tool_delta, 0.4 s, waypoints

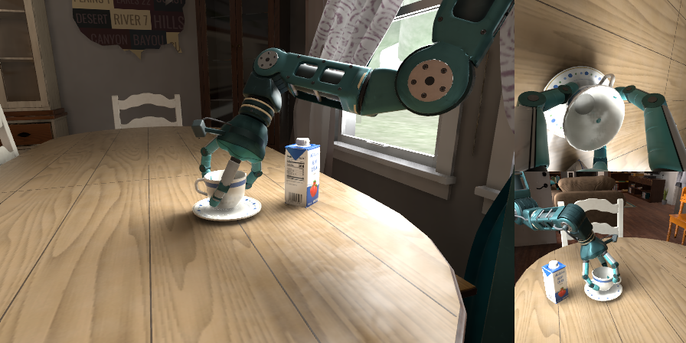R -77 190 624, -45 85 28, 8 -28 96, 63, tips 0 -46 152, 26 15 152, -38 22 152. Camera 241, 0 25 97, 100 1 0

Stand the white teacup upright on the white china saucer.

R495498510499501497485t500509498i499499500m509489498
